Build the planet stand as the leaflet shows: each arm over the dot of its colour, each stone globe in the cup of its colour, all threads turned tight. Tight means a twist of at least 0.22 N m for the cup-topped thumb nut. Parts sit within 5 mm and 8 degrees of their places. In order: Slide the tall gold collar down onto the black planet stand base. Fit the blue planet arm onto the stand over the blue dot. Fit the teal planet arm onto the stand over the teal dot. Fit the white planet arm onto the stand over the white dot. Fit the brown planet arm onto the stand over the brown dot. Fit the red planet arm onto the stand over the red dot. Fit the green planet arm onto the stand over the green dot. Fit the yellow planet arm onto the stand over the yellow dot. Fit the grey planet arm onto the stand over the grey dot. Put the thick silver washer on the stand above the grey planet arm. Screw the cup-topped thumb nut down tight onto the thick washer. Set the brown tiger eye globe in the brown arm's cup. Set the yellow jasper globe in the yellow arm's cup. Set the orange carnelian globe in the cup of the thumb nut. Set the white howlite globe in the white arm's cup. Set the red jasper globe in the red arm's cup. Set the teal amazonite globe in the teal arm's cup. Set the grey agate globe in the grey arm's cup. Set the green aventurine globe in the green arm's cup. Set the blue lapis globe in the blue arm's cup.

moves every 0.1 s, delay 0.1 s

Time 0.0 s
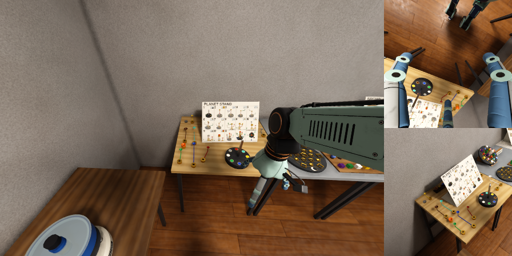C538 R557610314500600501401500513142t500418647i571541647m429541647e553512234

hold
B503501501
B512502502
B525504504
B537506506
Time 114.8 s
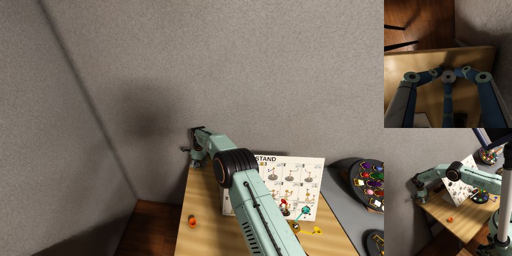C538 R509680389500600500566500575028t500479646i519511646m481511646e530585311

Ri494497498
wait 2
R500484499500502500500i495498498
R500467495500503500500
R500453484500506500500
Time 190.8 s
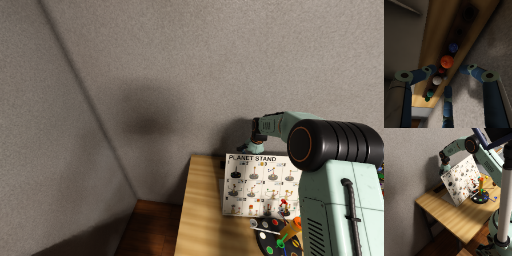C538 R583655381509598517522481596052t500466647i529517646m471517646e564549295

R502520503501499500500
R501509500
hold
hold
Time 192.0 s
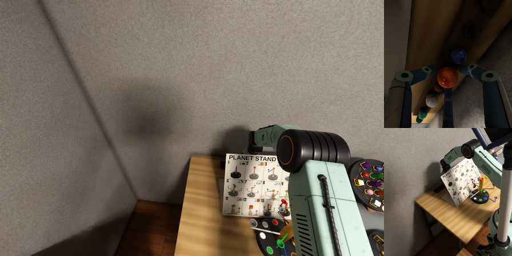C538 R585673384509598518520480596052t500466647i529517646m471517646e566561303

hold
R500500500
hold
Rt500506500i496498501m503498501
hold
Ri496498500m504498500
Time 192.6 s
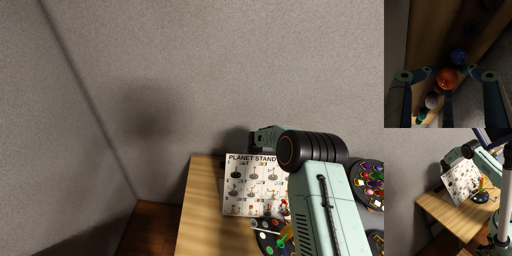C538 R585674384509598518520480596051t500467647i529517646m471517646e566562303

Rt500505500i495497500m505497500
Rt500503499i496498499m504498499
Rt500506498i493496497m507496497
Rm505497498
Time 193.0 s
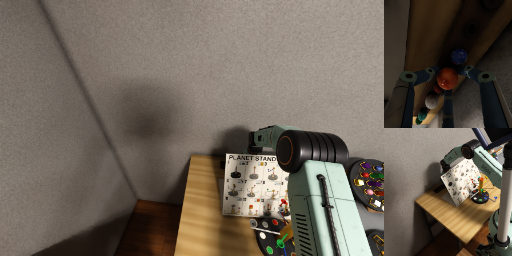C538 R585674384509598518520480596039t500472647i524514647m476514647e566562303

Rt500506499i494496498m505496498
Rm505497499
hold
Rt500505498
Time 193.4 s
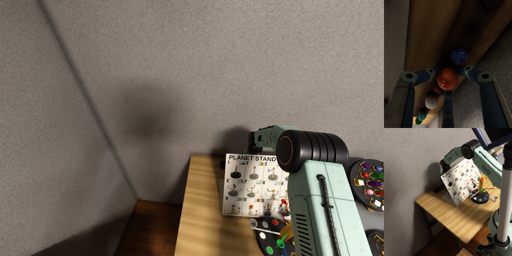C538 R585674384509598518520480596037t500474647i523514646m477513646e566562303

R500498500
R500488500
R500474500
R500457499499501501500
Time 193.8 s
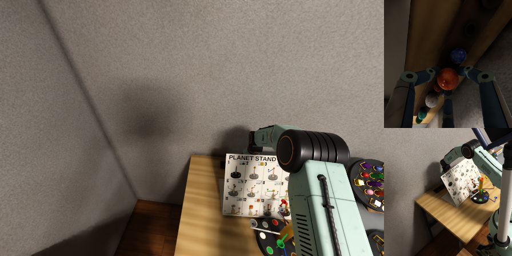C538 R585672384509598518520480596037t500474647i523514646m477513646e566561302

R501445498497503502500
R502439496497504502500t500506498i494495498m506496498
R502439494497505502500
R502439490496506503500
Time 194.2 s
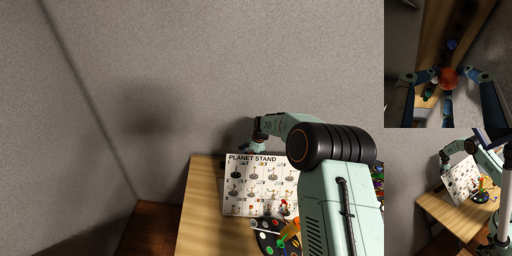C538 R586650383507598516524483596037t500474647i523514646m477513646e566551296

R503439486496507503500
R503441480496507503500
R504445473496507503500
R505453463496507503500
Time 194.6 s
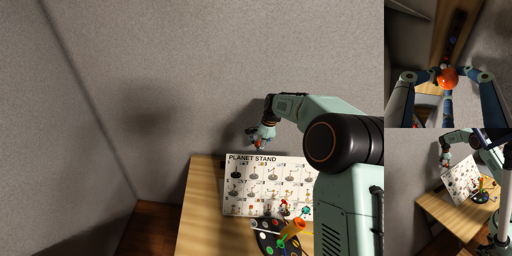C538 R587623376504599510534489594037t500474647i523513647m478513646e565540288

R504461454496507503500
R503473446495507503500
R502484440495508503500
R501494437495508503500
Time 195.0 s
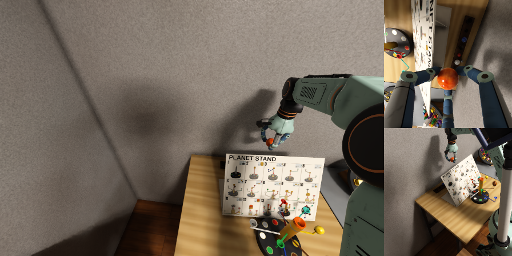C538 R588606357501600505543495590037t500474647i523513647m478513646e564528272

R501501436495507503500
R500507438495506502500
R499510438495506502500
R499511438495506502500
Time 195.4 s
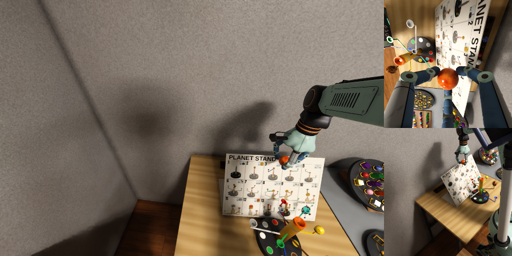C538 R588606330497600499553502585037t500474647i523513647m478513646e561518253

R500512438496506502500
R500512441496504502500
R500510447496502501500
R501507460
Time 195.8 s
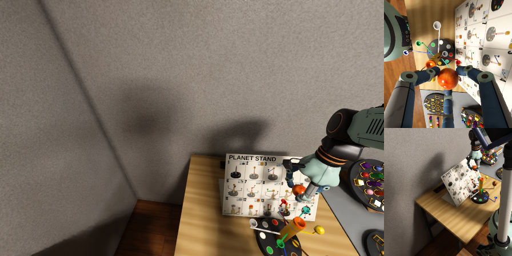C538 R588611304494600495559508580037t500474647i523513647m478513646e555513237

R501505474
R500503487
R500501496
hold
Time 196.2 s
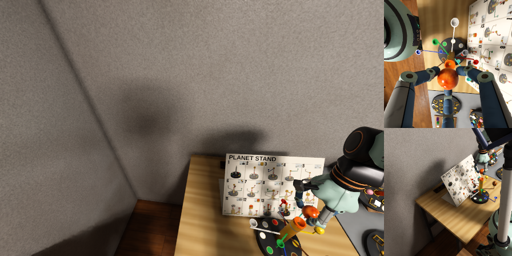C538 R588613291494600493560510580037t500474647i523513647m478513646e551512230

hold
R500510501
R499521501
R499524501
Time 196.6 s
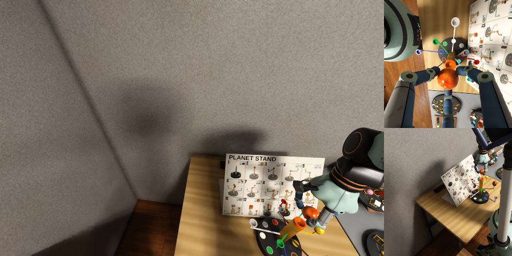C538 R588615291494599492560510580037t500474647i523513647m478513646e552512231

R499522501
R499516500
R500509500
R500504500
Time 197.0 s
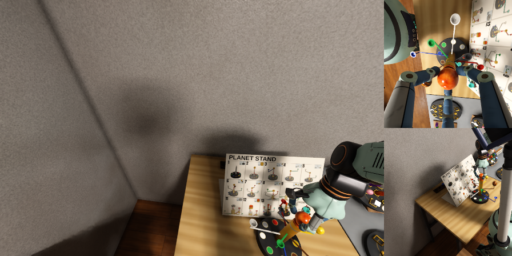C538 R587624291494599492560510580037t500474647i523513647m478513646e554513235

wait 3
Rt500503499i496498499m503498499
Rt500501500i499500500m501500500
Rt500498500i502501500m498501500
Rt500496500i504502500m496502500
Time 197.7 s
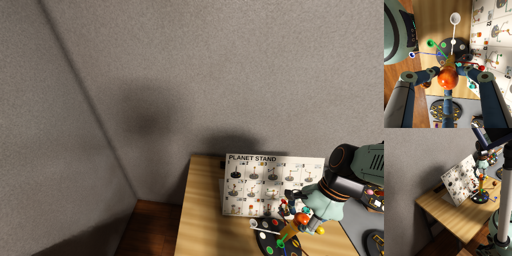C538 R587625291494599492560510580038t500473647i523514647m477514647e555513236

Rt500493500i506503500m494503500
Rm493503500
Rm496502500
hold
